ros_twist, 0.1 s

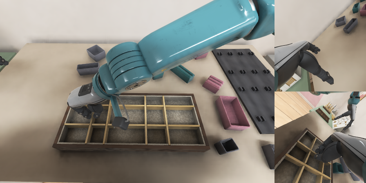R 369 137 51, 1 9 -100, 12 99 9, 6, tips 15 34 125, 21 53 126, 4 57 126. L 456 427 126, 0 0 -100, -100 0 0, 96, tips 15 12 123, 21 -106 124, 4 -106 125. Base. Head 0 54. Camera 203 0 393, 59 0 -81, 0 -100 0

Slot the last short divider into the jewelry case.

right_twist: {linear: {x: 0.005, y: 0.003, z: 0.140}, angular: {x: 0.00, y: 0.00, z: 0.00}}
right_gripper: {position: 0.028}
right_thumb: {thumb_x: 0.000, thumb_y: -0.024, thumb_z: 0.000}
right_index: {index_x: -0.001, index_y: 0.051, index_z: -0.001}
right_middle: {middle_x: 0.000, middle_y: 0.033, middle_z: 0.000}
left_twist: {linear: {x: 0.000, y: 0.000, z: 0.000}, angular: {x: 0.00, y: 0.00, z: 0.00}}
left_gripper: {position: 0.096}
left_thumb: {thumb_x: 0.000, thumb_y: 0.000, thumb_z: 0.000}
left_index: {index_x: 0.000, index_y: 0.000, index_z: 0.000}
left_middle: {middle_x: 0.000, middle_y: 0.000, middle_z: 0.000}
cmd_vel: {linear: {x: 0.000, y: 0.000}, angular: {z: 0.00}}
head: {pan: 0.00, tilt: 0.00}
